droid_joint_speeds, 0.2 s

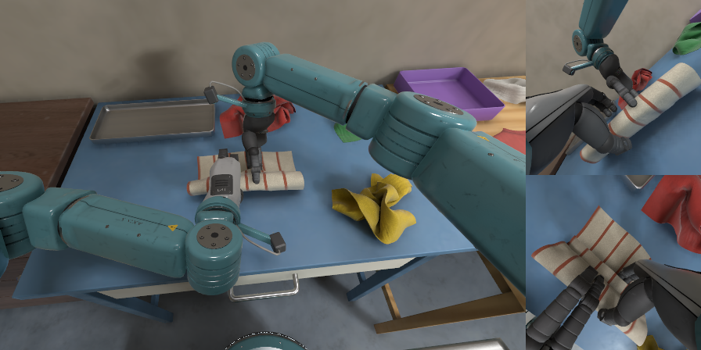R joints 85 3 -75 54 84 -104 51, 481 -23 830, -85 1 -53, 53 0 -85, 47, tips 15 19 124, 21 81 125, 4 81 125. L joints 75 19 -102 126 -8 -108 98, 466 27 841, 49 0 -87, -87 1 -49, 57, tips 15 -11 124, 21 -83 125, 4 -83 125. Torso joints 218. Base. Head -6 54. Camera 179 -7 1261, 58 -6 -81, -10 -99 0

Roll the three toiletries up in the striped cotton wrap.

[0.00, 0.00, 0.00, -0.01, 0.00, 0.00, 0.00, 0.66, 0.000, 0.000, 0.000, 0.000, 0.000, 0.000, 0.000, 0.000, 0.000, -0.04, 0.02, -0.07, -0.17, -0.06, 0.17, 0.07, 0.41, 0.000, 0.000, 0.000, 0.000, 0.000, 0.000, 0.000, 0.000, 0.000, 0.001, 0.000, 0.000, 0.00, 0.00, 0.00]
